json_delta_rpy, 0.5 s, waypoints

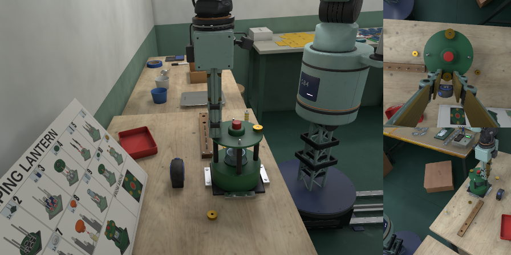R 807 430 179, 0 0 -100, 40 92 0, 31. Base. Camera 1049 998 525, -26 -83 -49, -94 33 -6

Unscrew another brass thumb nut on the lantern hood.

{"arm": {"position": {"x": 0.1, "y": -0.1, "z": -0.1}, "rotation": {"roll": 0.0, "pitch": 0.0, "yaw": -46.4}}}
